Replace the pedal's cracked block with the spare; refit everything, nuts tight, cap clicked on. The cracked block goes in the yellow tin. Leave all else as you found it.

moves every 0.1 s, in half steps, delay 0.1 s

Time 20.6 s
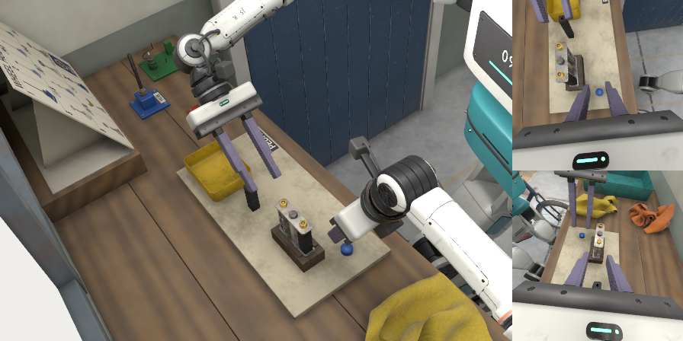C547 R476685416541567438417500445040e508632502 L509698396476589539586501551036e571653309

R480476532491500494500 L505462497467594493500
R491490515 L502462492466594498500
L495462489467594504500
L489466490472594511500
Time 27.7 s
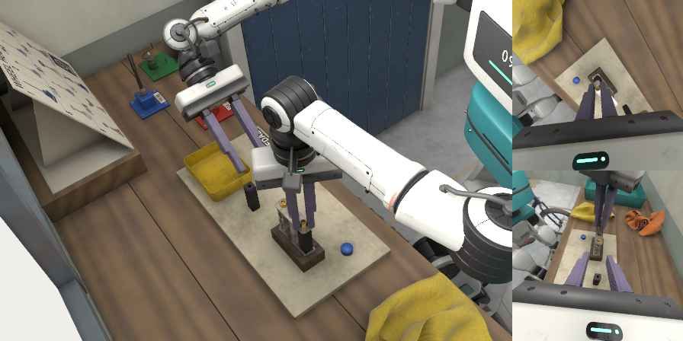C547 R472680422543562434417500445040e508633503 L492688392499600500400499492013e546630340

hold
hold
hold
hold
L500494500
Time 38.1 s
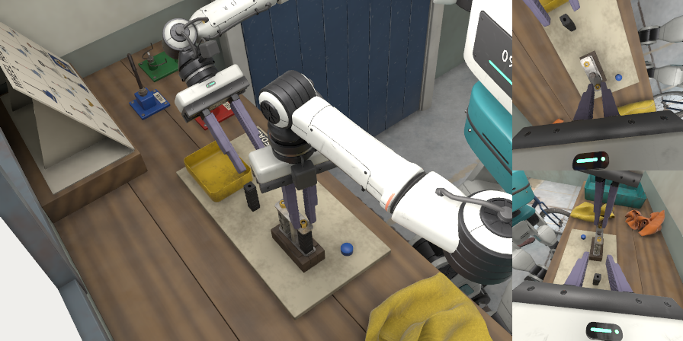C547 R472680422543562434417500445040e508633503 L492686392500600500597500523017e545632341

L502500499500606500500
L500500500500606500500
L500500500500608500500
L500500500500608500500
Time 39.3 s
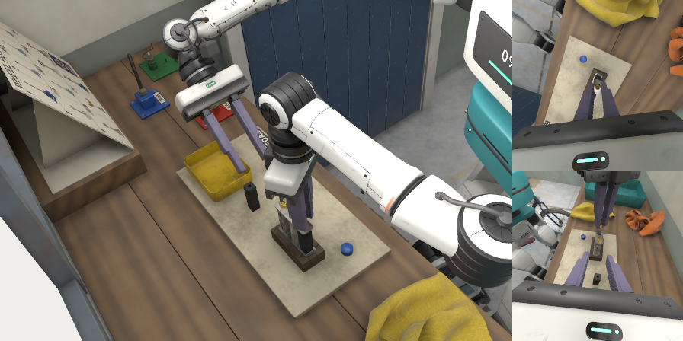C547 R472680422543562434417500445040e508633503 L492686392500600500457500410017e545633341

L500506500500500500500
hold
hold
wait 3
L500502500
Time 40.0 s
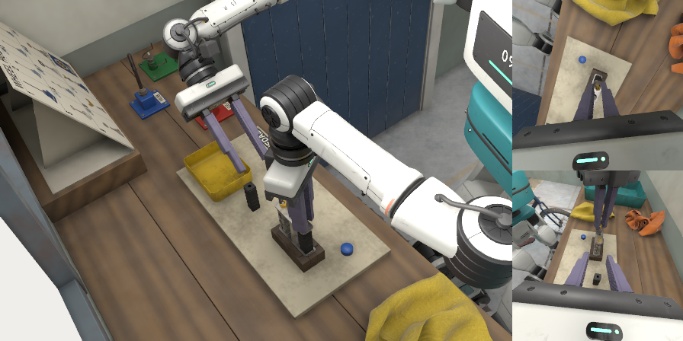C547 R472680422543562434417500445040e508633503 L492688392500600500457500410017e545634341

hold
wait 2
L500500500500500500483
hold
hold
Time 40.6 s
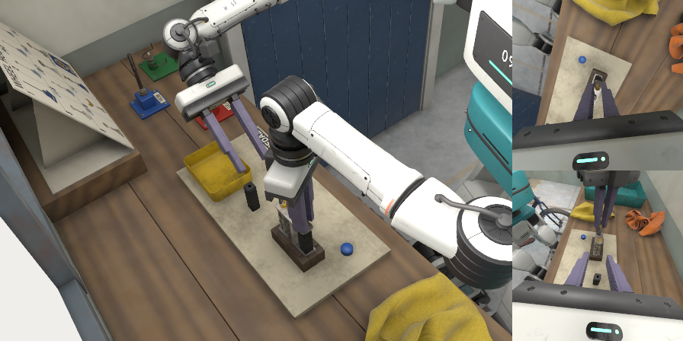C547 R472680422543562434417500445040e508633503 L492688392500600500457500410017e545634341

hold
L500500500500486500500
L500500500500446500500
L500500500500410500500
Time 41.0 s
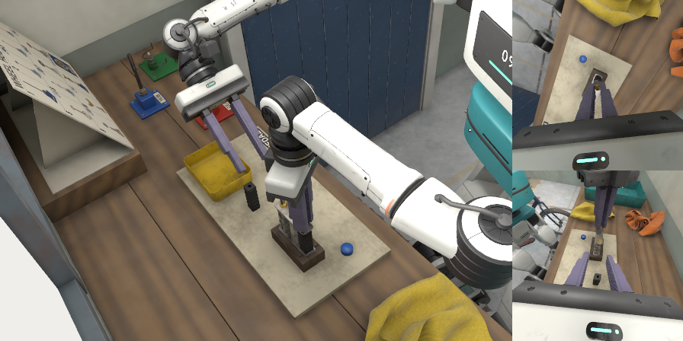C547 R472680422543562434417500445040e508633503 L492688392500600500465500406013e545634341

L500500500500396500500
L500500500500394500500
L500500500500392500500
L500500500500392500500
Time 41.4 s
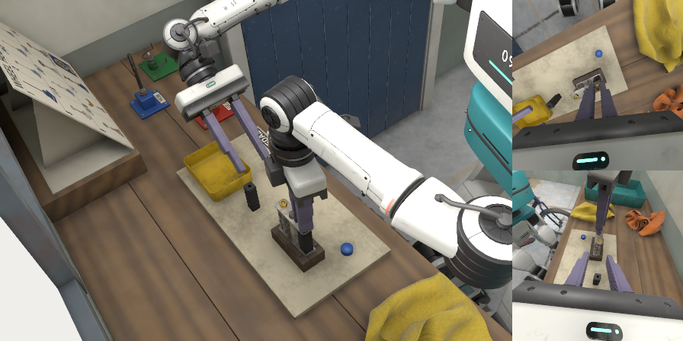C547 R472680422543562434417500445040e508633503 L492688392500600500541500409013e545634341

L500498500500394500500
L500498500500394500500
L500498500500392500500
L500498500500392500500
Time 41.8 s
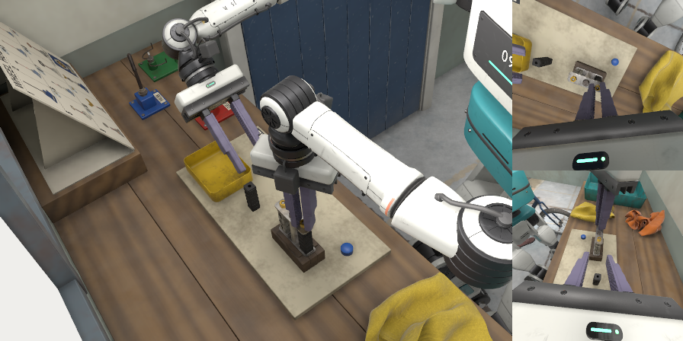C547 R472680422543562434417500445040e508633503 L492688392500600500594500466013e545634341

L500498500500392500500
L500498500500392500500
L500498500500394500500
L500498500500394500500
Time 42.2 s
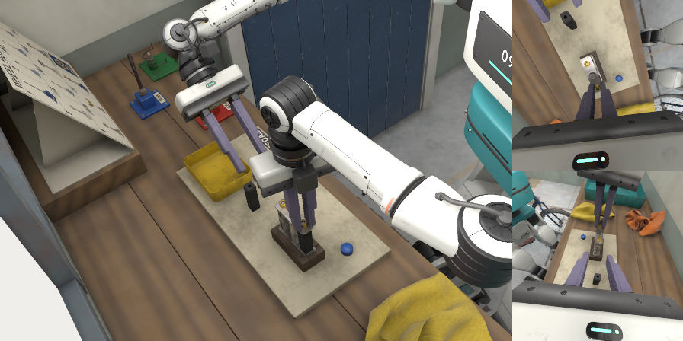C547 R472680422543562434417500445040e508633503 L492688392500600500589500545013e545633341

L500498500500392500500
L500498500500392500500
L500498500500392500500
L500498500500392500500
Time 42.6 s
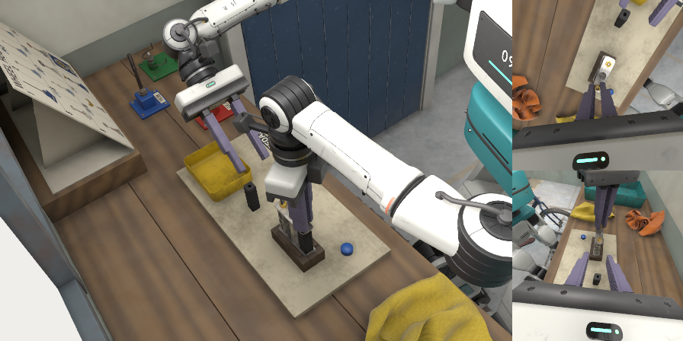C547 R472680422543562434417500445040e508633503 L492688392500600500530500595013e546633341

L500498500500394500500
L500498500500394500500
L500498500500392500500
L500498500500392500500
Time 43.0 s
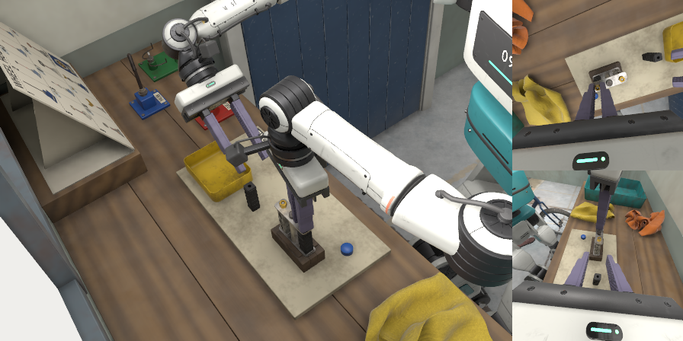C547 R472680422543562434417500445040e508633503 L492688392500600500452500588013e546632341

L500498500500394500500
L500498500500394500500
L500498500500392500500
L500498500500406500500
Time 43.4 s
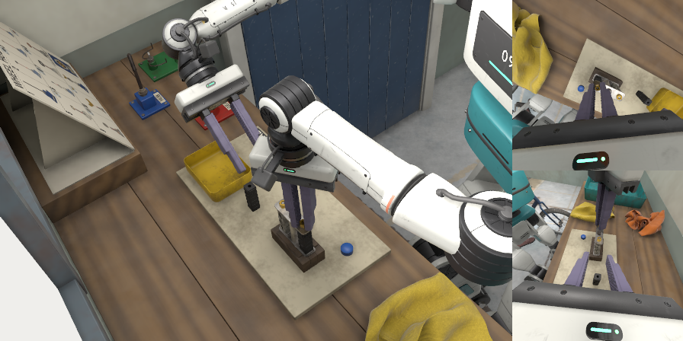C547 R472680422543562434417500445040e508633503 L492688392500600500407500536013e546632341

L500498500500446500500
hold
hold
hold
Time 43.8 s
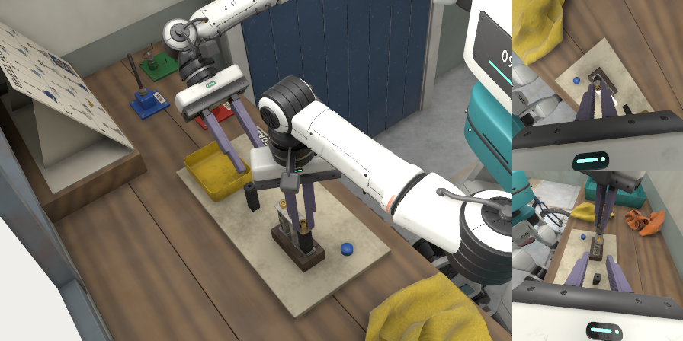C547 R472680422543562434417500445040e508633503 L492688392500600500400500493013e546631341

hold
L501498502
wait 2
L500496500500500500510
L500498500500500500504
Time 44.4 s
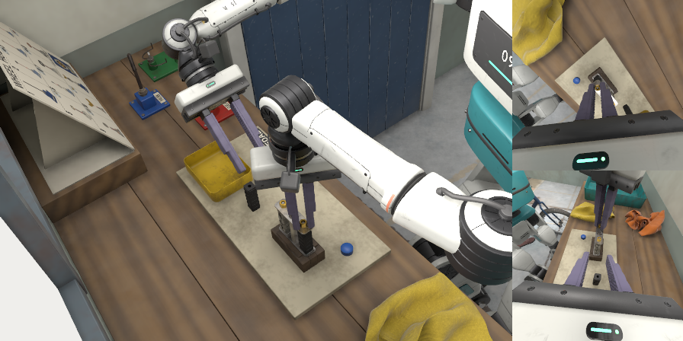C547 R472680422543562434417500445040e508633503 L492688392500600500400500493013e546631341

L500498500
hold
hold
hold
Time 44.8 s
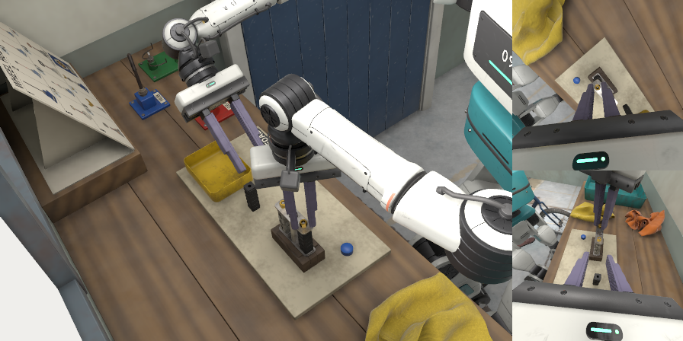C547 R472680422543562434417500445040e508633503 L492687392500600500400500493017e546631341

hold
L500496500
L500490500
L500490500500532500500
L500496500500576500500
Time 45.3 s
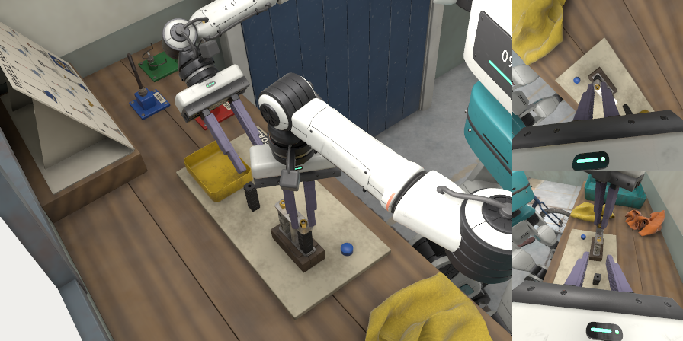C547 R472680422543562434417500445040e508633503 L492686392500600500400500493017e546631341

L500500500500600500500
L500502500500606500500
L500500500501606502500
L501500502501606502500
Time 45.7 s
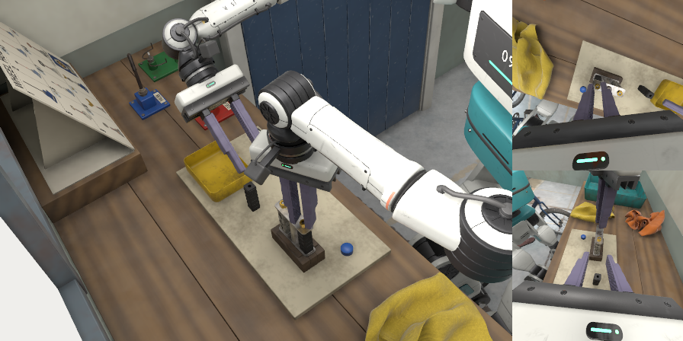C547 R472680422543562434417500445040e508633503 L492686392500600500417500556017e546631341

L500500500500608500500
L500500500500608500500
L500500500500608500500
L500500500500606500500
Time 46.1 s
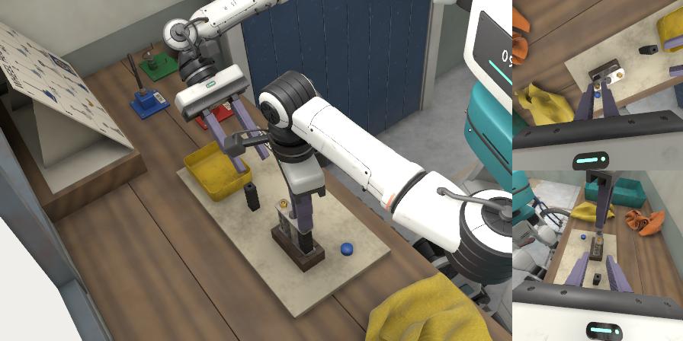C547 R472680422543562434417500445040e508633503 L492686392500600500483500598017e546632341

L500500500500606500500
L500500500500608500500
L500500500500608500500
L500500500500606500500
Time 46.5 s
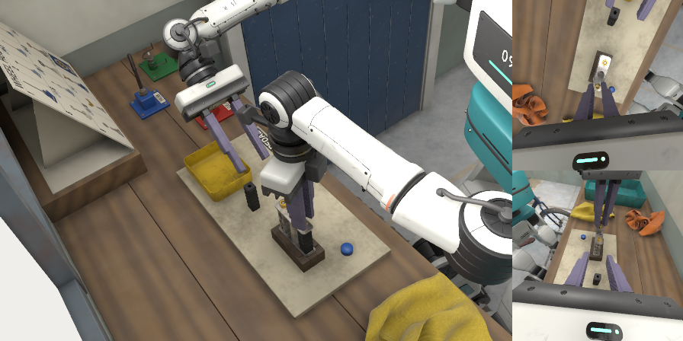C547 R472680422543562434417500445040e508633503 L492686392500600500559500581017e545632341

L500500500500606500500
L500500500500608500500
L500500500500608500500
L500500500500608500500
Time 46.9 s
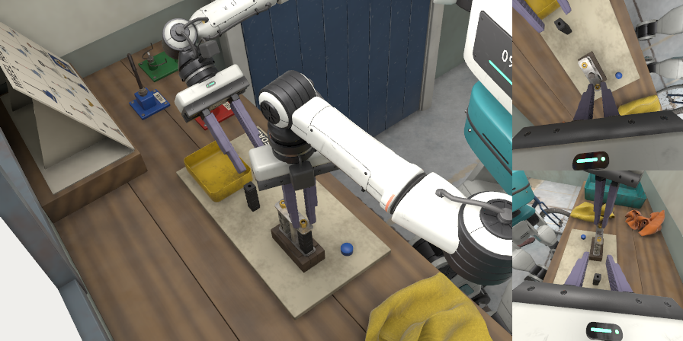C547 R472680422543562434417500445040e508633503 L492686392500600500599500513017e545633341

L500500500500608500500
L500500500500606500500
L500500500500606500500
L500500500500608500500
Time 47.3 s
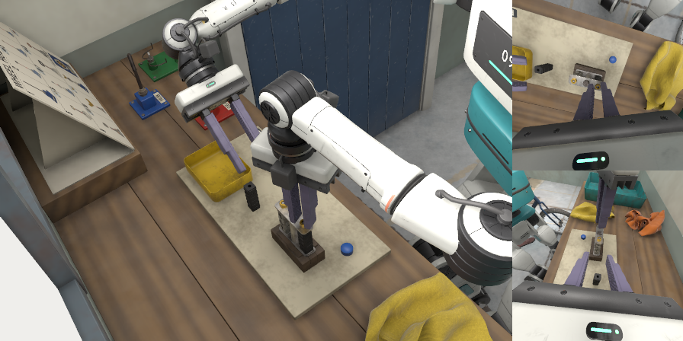C547 R472680422543562434417500445040e508633503 L492686392500600500578500438017e545633341

L500500500500608500500
L500500500500606500500
L500500500500606500500
L500500500500606500500
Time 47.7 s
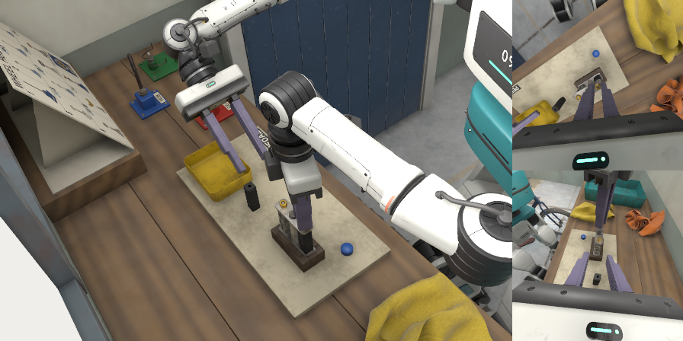C547 R472680422543562434417500445040e508633503 L492686392500600500509500400017e545633341

L500504500500576500500
L500510500498532501500
L500510500
L500504500500500500500
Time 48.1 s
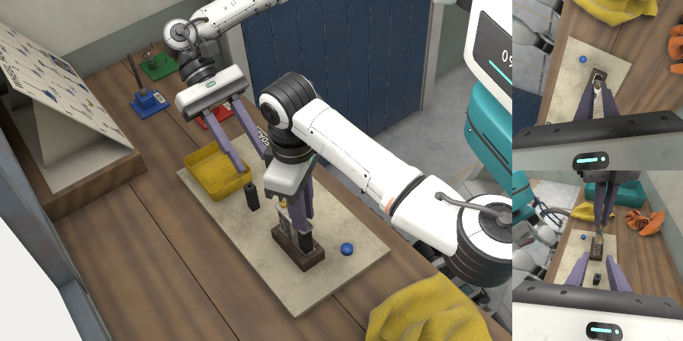C547 R472680422543562434417500445040e508633503 L492687392500600500457500410017e545634341

hold
hold
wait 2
L499502498
hold
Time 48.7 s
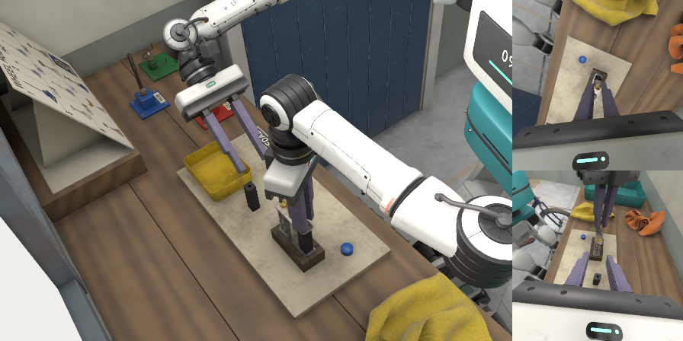C547 R472680422543562434417500445040e508633503 L492687392500600500457500410017e545634341

hold
hold
L500500500500500500483
hold
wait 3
